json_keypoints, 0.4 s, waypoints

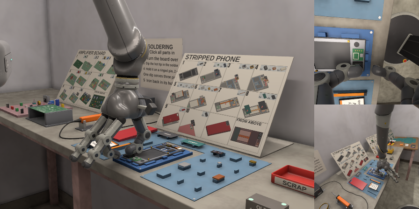R 410 123 17, -8 -2 -100, -92 -38 8, 18, tips 0 -21 154, 30 124 157, 0 21 160, -30 122 159. Base. Camera 204 -671 308, 35 92 -19, 94 -35 0
{"arm": {"points": [419.2, 126.3, 136.2, 427.0, 130.6, 15.0, 392.1, 116.1, 18.2], "thumb": [0.0, -20.5, 154.2], "index": [30.3, 124.1, 157.4], "middle": [0.0, 20.7, 159.8], "ring": [-30.3, 122.1, 159.4]}, "base": [0.0, 0.0, 0.000]}

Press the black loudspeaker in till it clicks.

{"arm": {"points": [440.7, 113.7, 157.5, 445.3, 116.6, 36.3, 412.2, 102.9, 40.0], "thumb": [0.0, -21.5, 157.5], "index": [30.3, 117.1, 163.2], "middle": [0.0, 18.1, 159.8], "ring": [-30.3, 116.7, 163.5]}, "base": [-0.9, 0.0, 0.000]}
